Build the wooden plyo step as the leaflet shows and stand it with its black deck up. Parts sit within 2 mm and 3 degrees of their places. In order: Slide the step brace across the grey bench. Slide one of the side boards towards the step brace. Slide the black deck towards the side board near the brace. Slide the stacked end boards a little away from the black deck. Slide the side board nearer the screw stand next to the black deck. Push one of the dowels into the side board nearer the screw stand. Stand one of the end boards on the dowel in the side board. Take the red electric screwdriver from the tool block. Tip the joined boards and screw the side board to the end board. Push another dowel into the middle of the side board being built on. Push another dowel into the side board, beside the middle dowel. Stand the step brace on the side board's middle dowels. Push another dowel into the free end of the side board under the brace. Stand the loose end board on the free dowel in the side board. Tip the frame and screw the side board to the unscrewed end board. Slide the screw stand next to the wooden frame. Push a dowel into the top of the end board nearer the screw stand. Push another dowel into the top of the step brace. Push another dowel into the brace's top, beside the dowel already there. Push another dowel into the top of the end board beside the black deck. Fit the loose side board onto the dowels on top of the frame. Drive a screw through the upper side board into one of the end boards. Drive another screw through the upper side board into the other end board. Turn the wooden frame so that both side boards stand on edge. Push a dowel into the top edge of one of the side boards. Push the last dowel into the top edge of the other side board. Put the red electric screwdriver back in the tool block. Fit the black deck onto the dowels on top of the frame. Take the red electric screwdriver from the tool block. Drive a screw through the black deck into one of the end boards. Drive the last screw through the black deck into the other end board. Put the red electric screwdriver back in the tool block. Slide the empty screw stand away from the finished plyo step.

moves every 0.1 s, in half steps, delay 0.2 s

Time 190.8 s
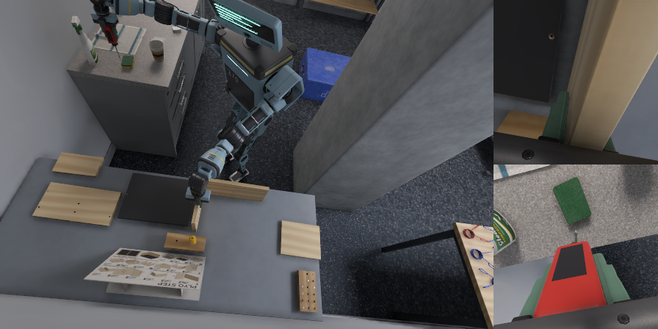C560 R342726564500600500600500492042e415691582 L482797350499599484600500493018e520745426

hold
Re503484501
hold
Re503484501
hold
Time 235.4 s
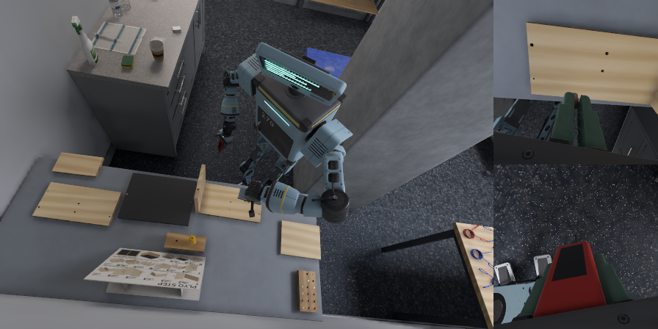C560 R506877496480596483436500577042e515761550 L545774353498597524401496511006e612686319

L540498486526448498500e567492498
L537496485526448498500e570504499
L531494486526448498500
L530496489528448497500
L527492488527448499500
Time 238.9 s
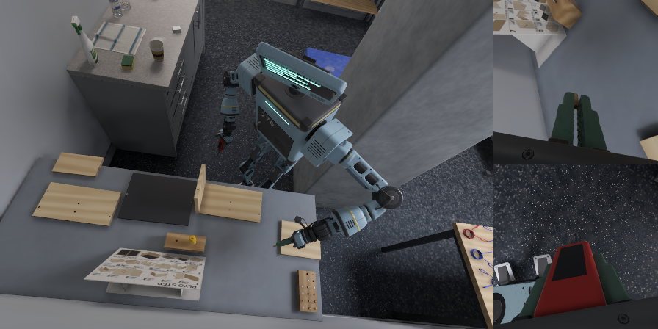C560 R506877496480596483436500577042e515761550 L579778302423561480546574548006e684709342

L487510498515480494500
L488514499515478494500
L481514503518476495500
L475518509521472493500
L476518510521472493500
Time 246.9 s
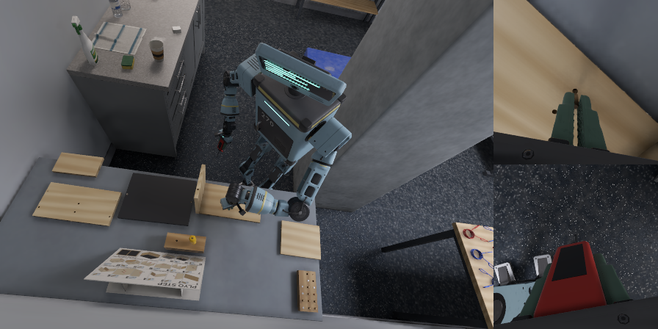C560 R506877496480596483436500577042e515761550 L524810354500600500408500460006e600754339

hold
L501502502
L501506502
L502510499
L502510499e501508506
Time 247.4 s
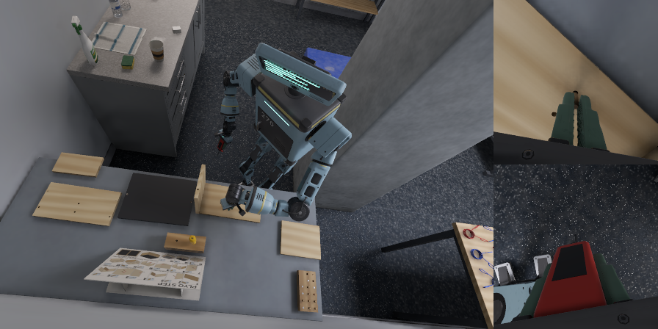C560 R506877496480596483436500577042e515761550 L524811354500600500408500460006e600754339

L500512500
L500514500
L502516499
L502520499
L502518499
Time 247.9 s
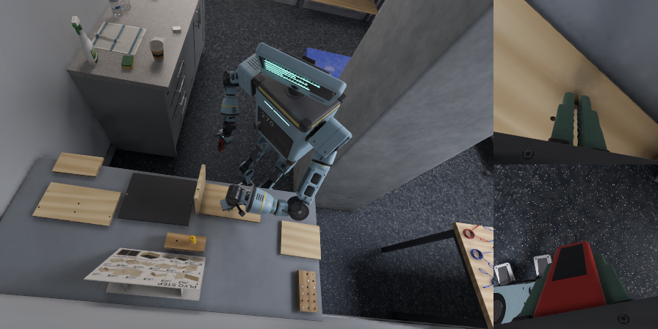C560 R506877496480596483436500577042e515761550 L524813354499600500408500460006e600756340

hold
hold
L502506499502500499514
L502500499
L500496500
L500492500498500501500
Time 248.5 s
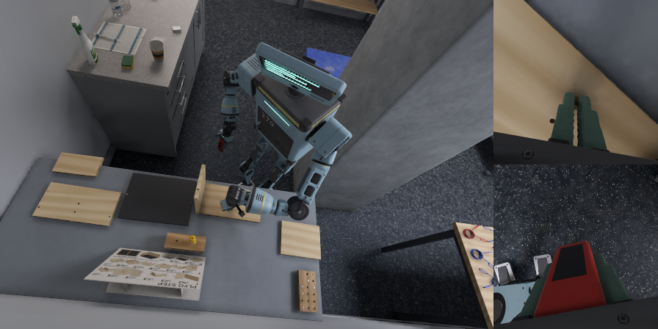C560 R506877496480596483436500577042e515761550 L524815354500600501408501461019e600756340

L500490500
L500482500
L503476501
L505476502
L512482505
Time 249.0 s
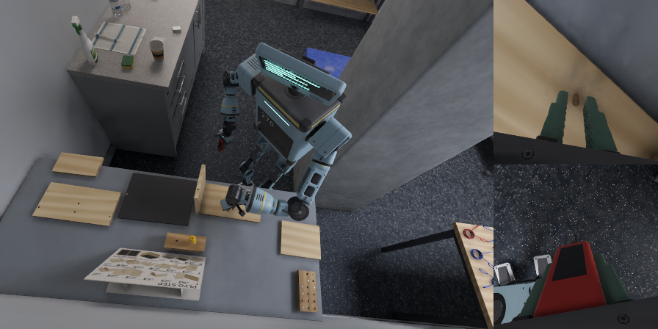C560 R506877496480596483436500577042e515761550 L524811354500600500408500461020e600755339

L518490509
L515500508
L506508503
L503516501
L500522500
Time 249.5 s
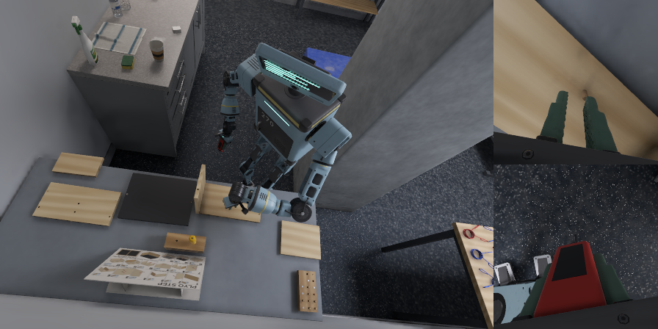C560 R506877496480596483436500577042e515761550 L528808356500600500408500461020e603755338

L500526500
L500526500
L502528499
L502534499
L503534501
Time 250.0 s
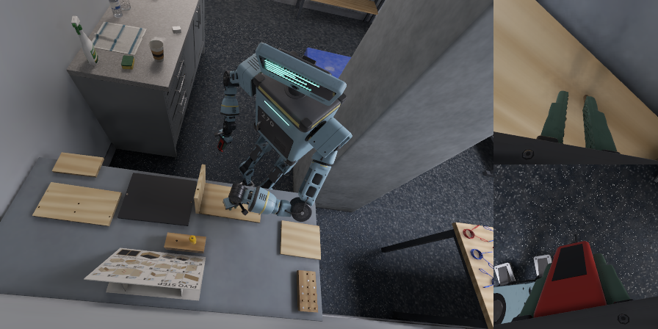C560 R506877496480596483436500577042e515761550 L528812356499600500408499461020e603756339

L503532501
L503524501
L503510501
L503490501
L502468499
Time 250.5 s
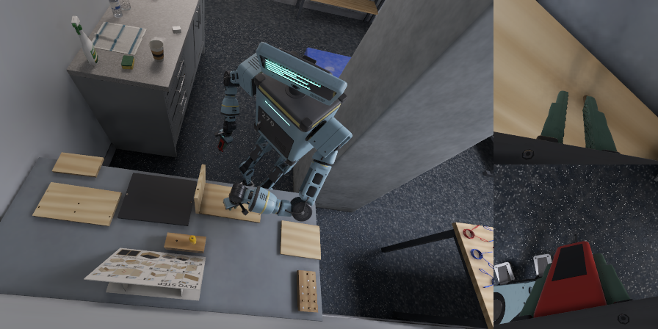C560 R507877497480596483436500577042e515761550 L528812356498600500408498460020e603756339

L499454498e495490496
L501460502
L501480502
L499492498
hold
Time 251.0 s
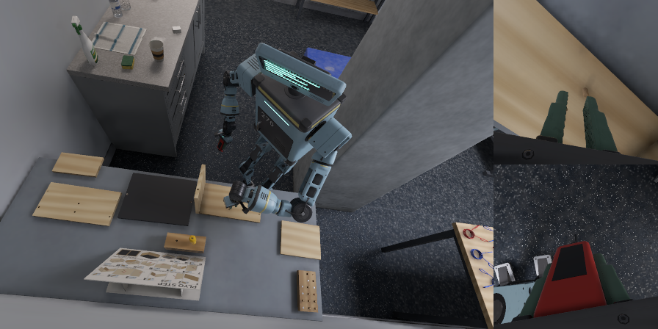C560 R506877496480596483436500577042e515761550 L528804356499600500408500461020e603754338

hold
L521500480500496500500
L544498459500492500500
L557496445502492499500
L563496439502490499500
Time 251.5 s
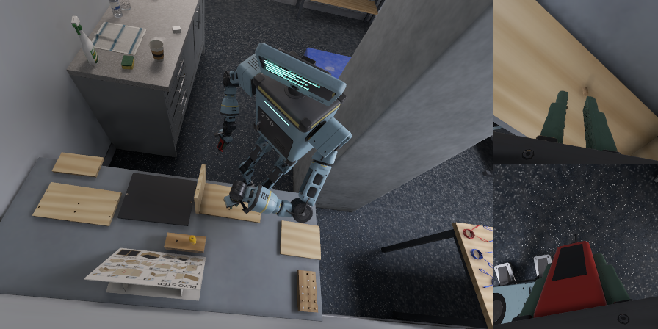C560 R506877496480596483436500577042e515761550 L529804354500600500409500460020e605753337

L570494431500488500500
L575496428500488500500
L578496425500488500500
L578494425500488500500
L576494426502488499500
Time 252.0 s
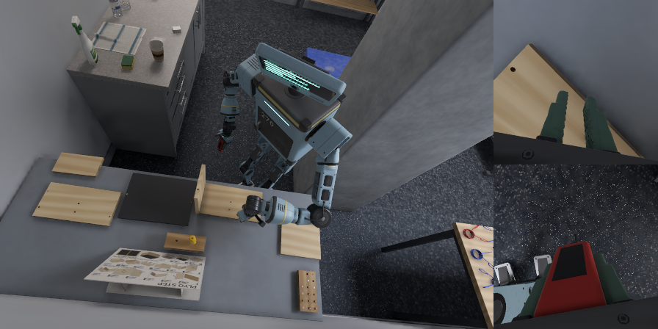C560 R506877496480596483436500577042e515761550 L549802334500600500414500449020e629746329

L578494425499488498500
L578494425499488498500
L578494425500488500500
L578494425500488500500
L578494425500488500500
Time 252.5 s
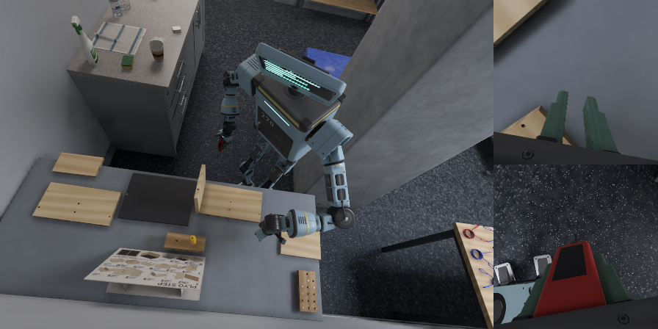C560 R506877496480596483436500577042e515761550 L571800313500600500420500440020e648735327

L578494425500488500500
L578494425500488500500
L578494425500488500500
L576492426500488500500
L578492425499488498500
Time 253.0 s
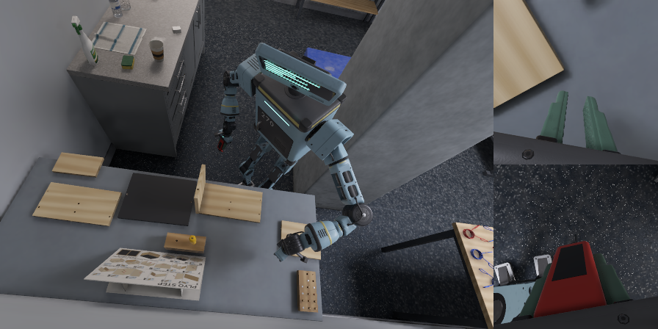C560 R506877496480596483436500577042e515761550 L592799292500600500427500431020e659725328

L578494425499488498500
L578494425500488500500
L576496426500488500500
L574502427499488498500
L566514436499490498500
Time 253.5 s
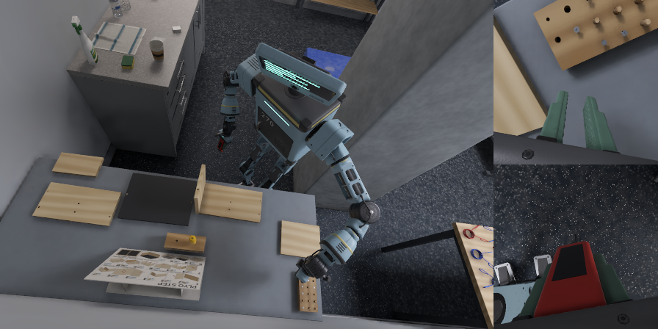C560 R506877496480596483436500577042e515761550 L613797271500600501436500423020e661721328

L544528459500492500500
L519536481
L505526493
hold
hold
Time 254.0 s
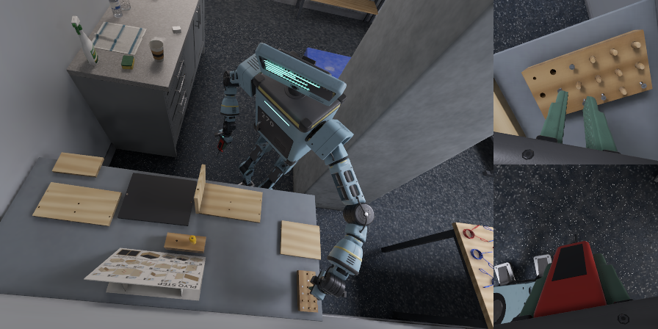C560 R506877496480596483436500577042e515761550 L626803259500600501442501419020e656726327

hold
L499516498497500499500
L499530498
L499534498
L499532498
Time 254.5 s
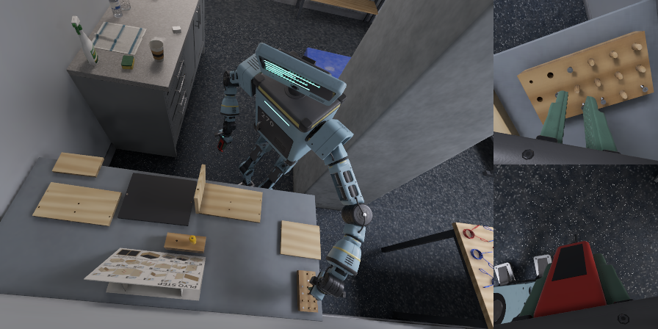C560 R506877496480596483436500577042e515761550 L626804259500600500442500419020e655727327

L499530498
L500524500
L500512500
hold
hold
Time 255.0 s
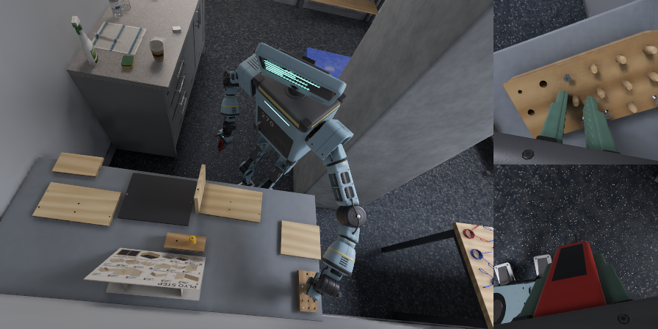C560 R506877496480596483436500577042e515761550 L625813259500600500442500419020e651732327

L500500500
L500500500500500500480
hold
hold
hold
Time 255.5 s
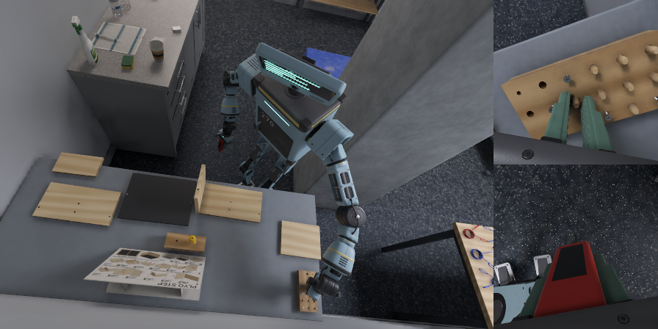C560 R506877496480596483436500577042e515761550 L625813259500600500442500419007e651732327

L500498500
L500484500
L500470500
L499456503
L491452509
L468464533
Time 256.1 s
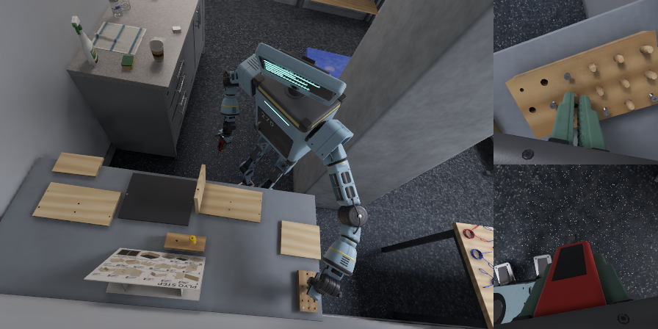C560 R506877496480596483436500577042e515761550 L625810259500600499442500419006e653730327

L443484559
L433496574
L431498575
L428500574
L430500573
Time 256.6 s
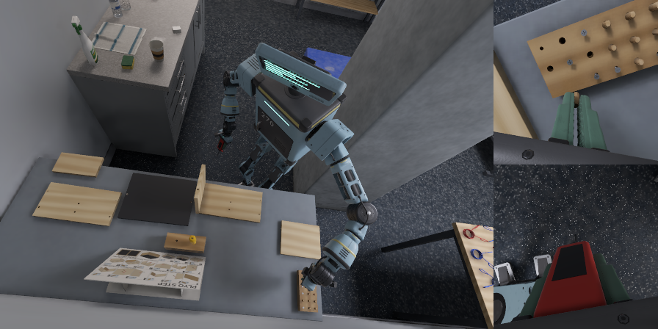C560 R506877496480596483436500577042e515761550 L613802272501600499441500419006e661723328

L430500573
L430500573
L428500574
L429500576
L428500574
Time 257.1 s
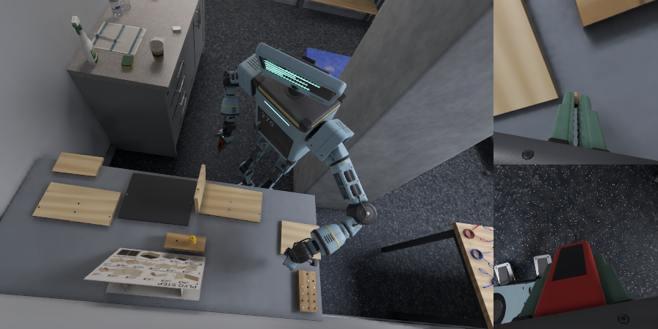C560 R506877496480596483436500577042e515761550 L594801293501600499442500419006e658727328

L430500573
L430498573
L430498573501500502500
L428500574
L430500573
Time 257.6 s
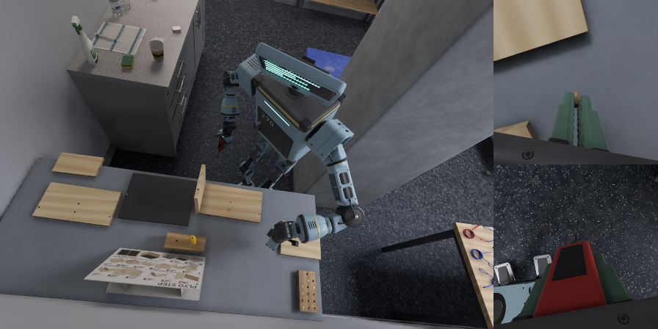C560 R506877496480596483436500577042e515761550 L574801314501600500442500419006e648737328

L430500573
L431500575
L429498576
L428498574
L430500573
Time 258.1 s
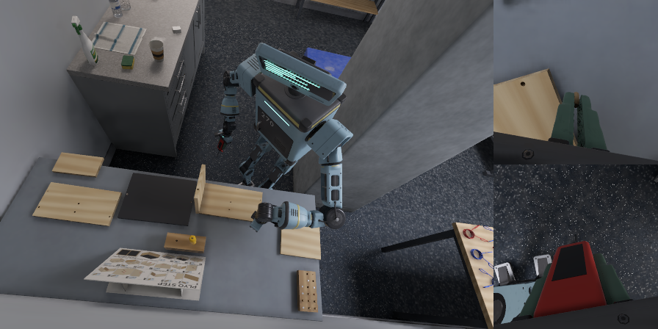C560 R506877496480596483436500577042e515761550 L557801332500600500442500419006e634745329

L432500572
L431498575498502501500
L432500572
L436510568
L443522559
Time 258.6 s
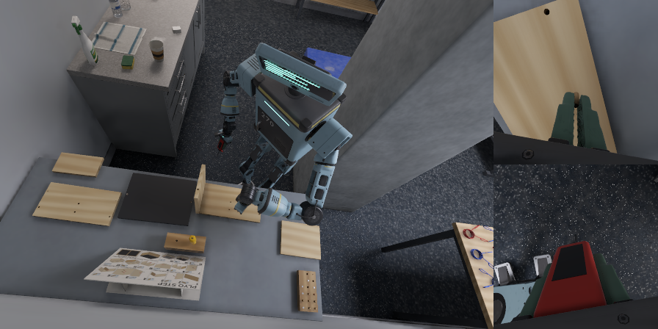C560 R506877496480596483436500577042e515761550 L536800355500600499441500419006e607755337

L465532537e465522532
L485538515
L497526504
hold
hold
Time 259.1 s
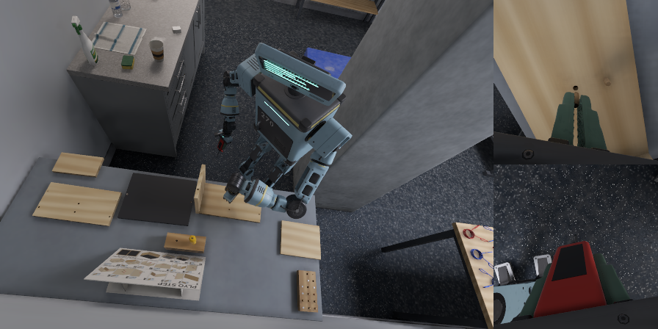C560 R506877496480596483436500577042e515761550 L526808366501600500441500419006e599759344

hold
L500510500
L500516500
L501512502
hold
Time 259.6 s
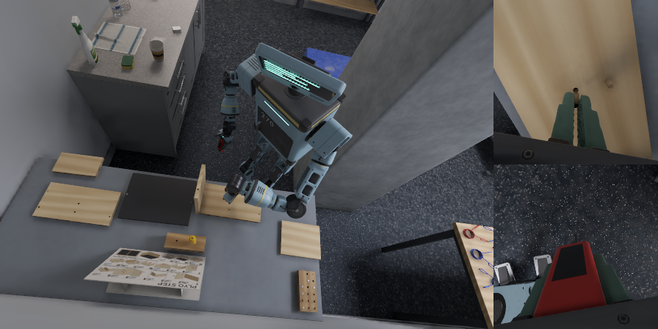C560 R506877496480596483436500577042e515761550 L525810366500600500441500419006e599759344

hold
hold
L501504497
L501510497
L499514498
L500514500
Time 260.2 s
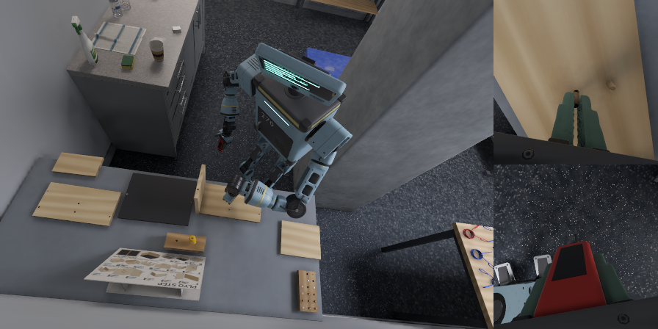C560 R506877496480596483436500577042e515761550 L526811366500600500441500419006e599760344

L500518500
L502522499
L502518499
hold
hold
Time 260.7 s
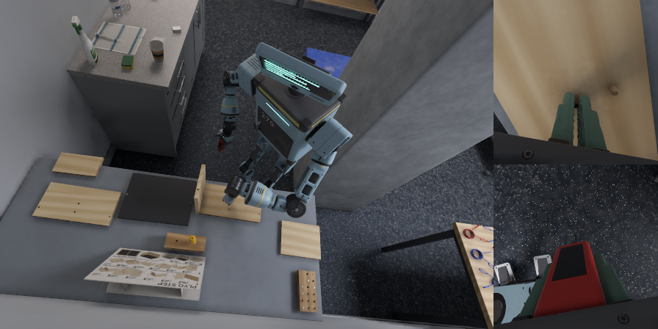C560 R506877496480596483436500577042e515761550 L525814366500600500441500419006e599760345

hold
L502506499500500500514
L501500497
L499498498
L500494500
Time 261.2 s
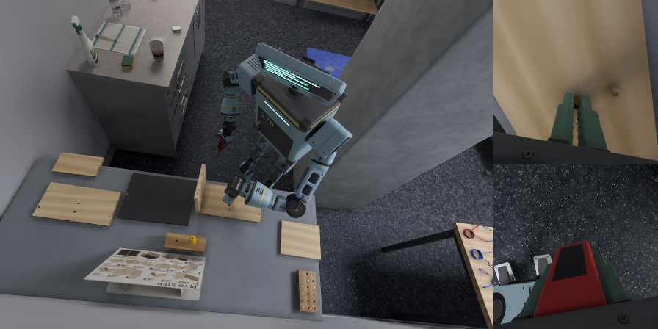C560 R506877496480596483436500577042e515761550 L525815366500600500441500419021e600761345

L501488502
L500480500
L501474502
L503474505
L507482510
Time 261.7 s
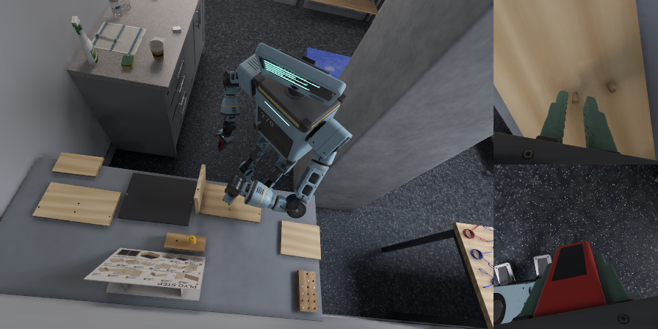C560 R506877496480596483436500577042e515761550 L525811366500600500441500419020e599760344

L512490514
L509500513
L504508507
L501518502
L502522499
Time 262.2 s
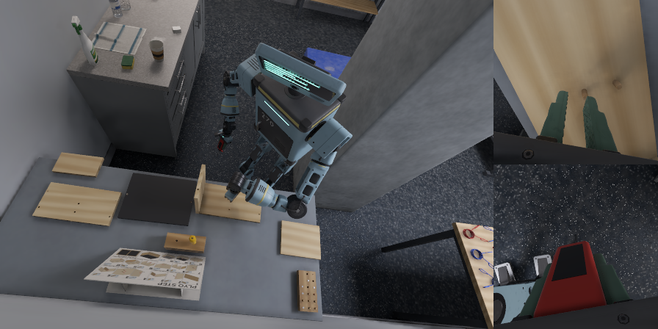C560 R506877496480596483436500577042e515761550 L527809369500600500441500419020e600760344

L502524499
L500524500
L501530502
L503536501
L503536501
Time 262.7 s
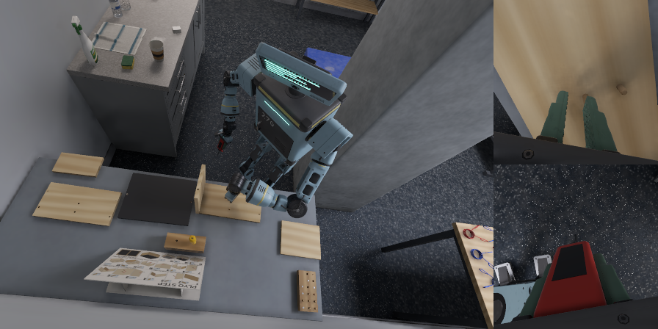C560 R506877496480596483436500577042e515761550 L527812368499600499441499419020e601760345

L503534501
L503526501
L503512501
L503492501
L503470501
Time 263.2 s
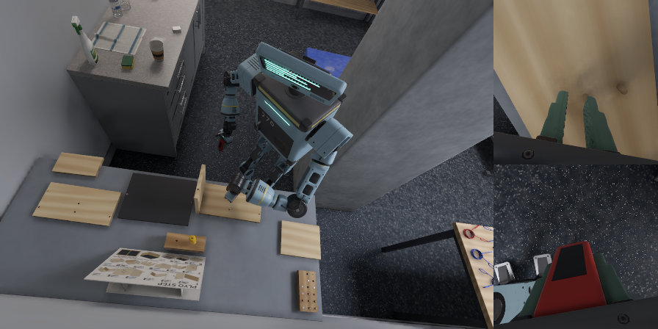C560 R507877497480597483436500577042e515761550 L527812369499600499441498419021e600761344

L500454500
L500460500
L500478500e498498501
hold
hold
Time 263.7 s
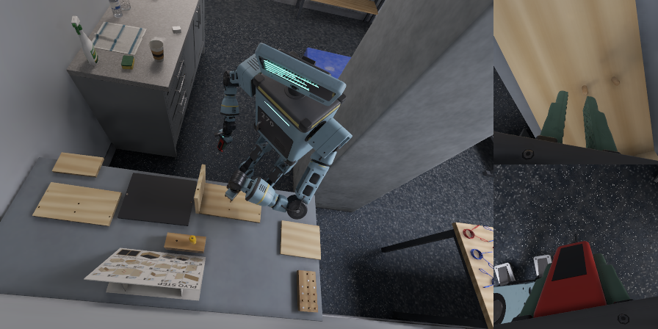C560 R506877496480596483436500577042e515761550 L527804369500600499441499419020e599758343

hold
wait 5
L498478501501500497500e490484490
L498452501503500496500e481462474
L500426500504502495500e477440460
L502412499504502495500e473422453
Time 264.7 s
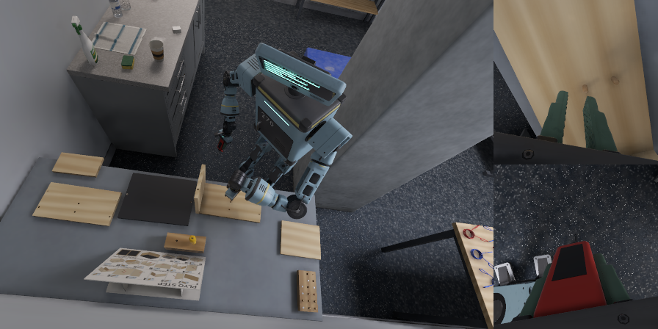C560 R506877496480596483436500577042e515761550 L527800369501600500441501419020e597755340

L500402500503502496500e472408451
L500400500e475404457
L500396500e479398464
L500398500500498500500e483394468
L499400498499498503500e489394474
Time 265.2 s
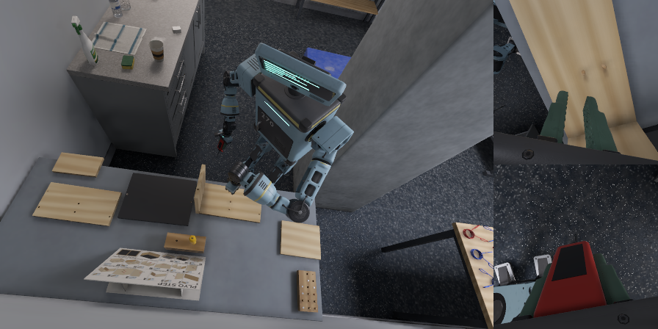C560 R506877496480596483436500577042e515761550 L527775369503600502439504421020e591730329

L499408498497498504500e495406482
L500424500497496504500e500424491
L500452500499496503500e500454496
L500476500
L500494500
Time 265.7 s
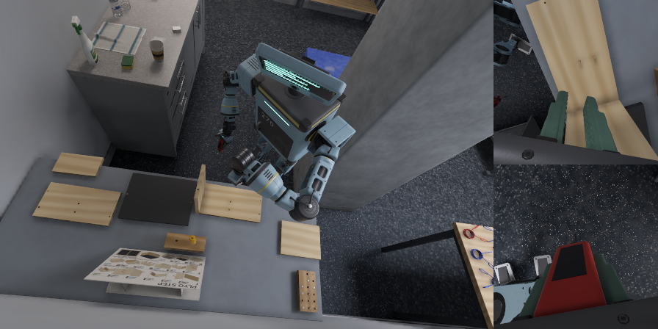C560 R506877496480596483436500577042e515761550 L527751369501600500441500419020e589707324

hold
hold
hold
B504497494
B511491484
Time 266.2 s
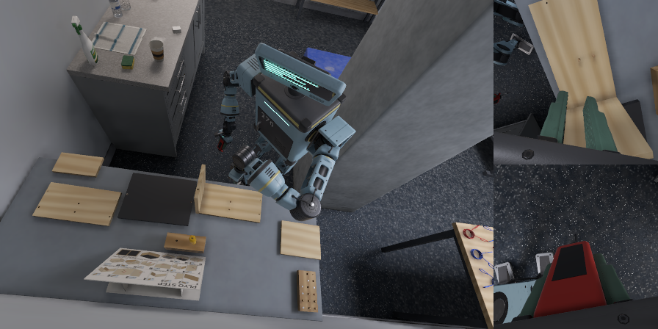C560 R506877496480596483436500577042e515761550 L527749369500600500442500419020e589707324

B519483473
B526476464
B532471456
B535468450
B536466447
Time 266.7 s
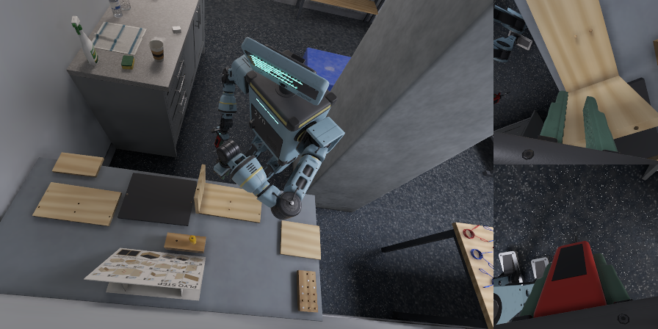C560 R496877506478596485445500583042e511761558 L503749377500600500433500426020e559707326

B537465445
B536466447
B534469451
B530473457
B524478465
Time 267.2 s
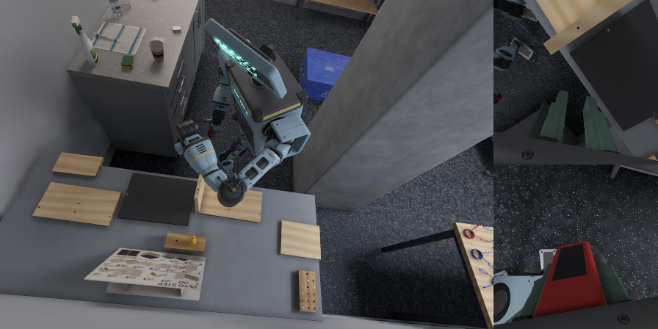C560 R482877526476596490463501593042e507761574 L462749398501600500419500441020e507707337

B517484475
B510491485
B505496493
B509497490
B522494477
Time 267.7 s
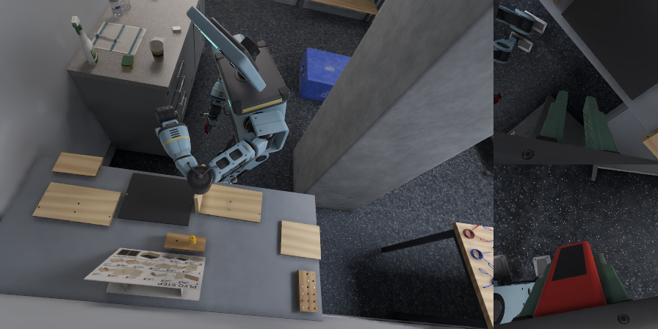C560 R477877536475596492471501596042e506761582 L446749410501600500414500448020e486707345

B535488462
B546483451
B553481444
B555479440
B556479439
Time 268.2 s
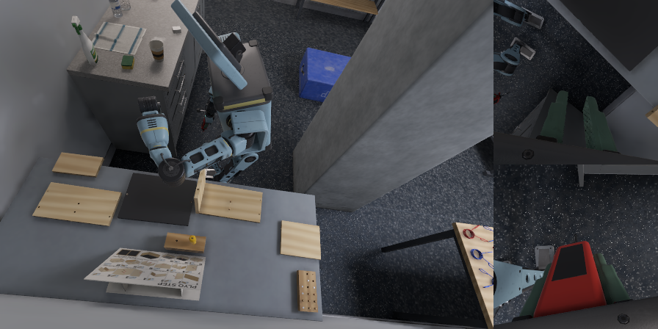C560 R467877545474596496486500599042e503761586 L418749425500600500408500462020e448707355

B553480442
B546483449
B539486458
B528490470
B514495484
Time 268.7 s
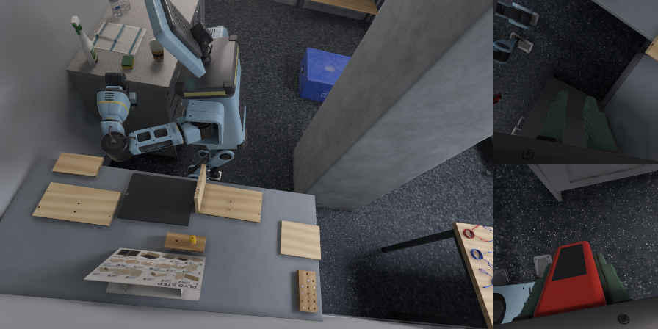C560 R457877559474597501505500600042e501761592 L386750452501600500402501480020e405707375

hold
hold
hold
hold
hold
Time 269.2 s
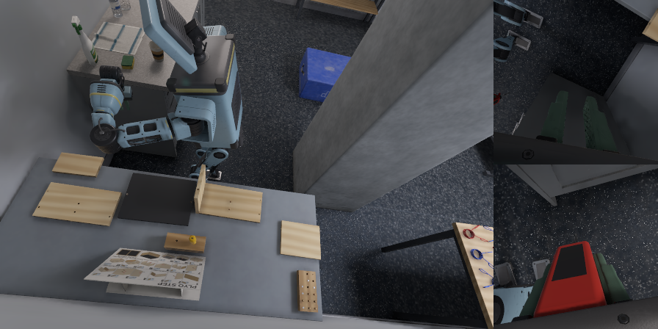C560 R457877562473596502509500600042e500761594 L381749457500600500401500484020e393707383

hold
hold
hold
hold
L502504499502496488524
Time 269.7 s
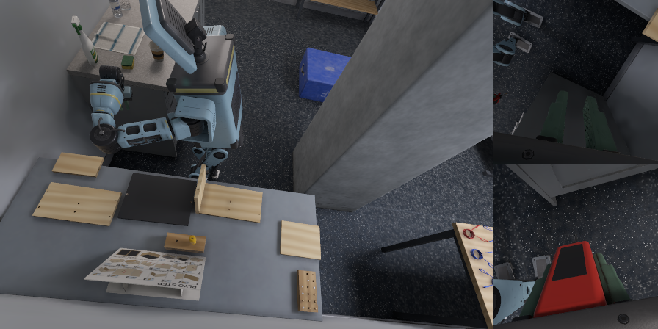C560 R456877563474596502509500600042e500761594 L380749458500600500401500484020e392707383

L507506498506492475500
L511508499510488461500
L512506502513484452500
L513504504514484448500
L513498506516484448500
